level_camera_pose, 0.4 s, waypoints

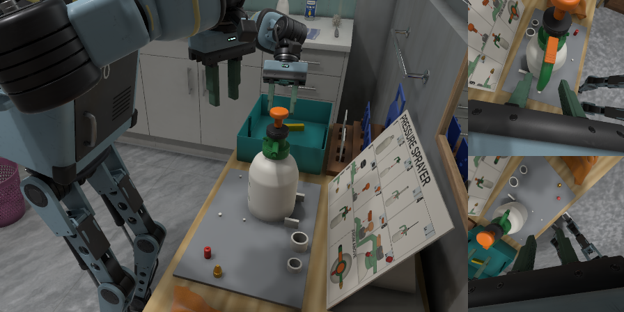R -15 268 611, 2 100 -1, -76 1 -65, 34. L 127 406 844, -12 76 -64, -98 0 18, 44. Base. Camera 651, 1 55 84, 100 -1 0
R496567403502600499424501435034 L532602461488576436402500518044 B500500500

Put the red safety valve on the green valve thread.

R489587395500600499454500411034 L532602461489576436402500517044 B501500500
